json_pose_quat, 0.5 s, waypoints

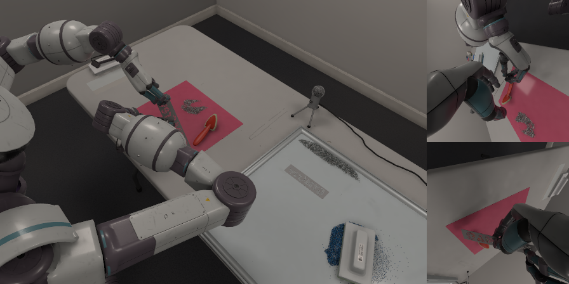R 638 102 114, 84 -41 -34, 11 76 -64, 0, tips 21 47 153, 30 63 154, 6 65 154. L 669 186 199, 57 -6 -82, 24 97 10, 58, tips 21 -20 153, 31 -100 155, 6 -96 154. Camera 250 -605 967, 41 48 -77, 75 -67 -2
{"right": {"position": [0.638, 0.102, 0.114], "rotation": [0.474, -0.119, 0.810, -0.325], "gripper": 0.000, "thumb": [0.021, 0.047, 0.153], "index": [0.030, 0.063, 0.154], "middle": [0.006, 0.065, 0.154]}, "left": {"position": [0.669, 0.186, 0.199], "rotation": [0.301, 0.128, 0.945, 0.011], "gripper": 0.058, "thumb": [0.021, -0.020, 0.153], "index": [0.031, -0.100, 0.155], "middle": [0.006, -0.096, 0.154]}}

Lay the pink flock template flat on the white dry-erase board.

{"right": {"position": [0.647, 0.066, 0.143], "rotation": [0.463, -0.072, 0.837, -0.281], "thumb": [0.024, 0.069, 0.145], "index": [0.029, 0.047, 0.148], "middle": [0.007, 0.057, 0.150]}, "left": {"position": [0.671, 0.202, 0.235], "gripper": 0.038, "thumb": [0.021, -0.031, 0.153], "index": [0.030, -0.088, 0.155], "middle": [0.006, -0.085, 0.154]}}
